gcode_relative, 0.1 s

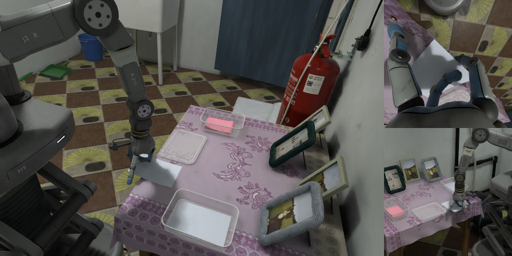R 254 274 8, 0 0 -100, -1 100 0, 126, tips 0 -90 113, 20 0 123, 0 88 115, 17 0 87. Camera 568 -308 615, -21 80 -56, 95 30 7

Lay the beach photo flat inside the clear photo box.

G91 G1 X1.0 Y0.1 Z6.3 A0.0 B0.0 C0.0 S125.7
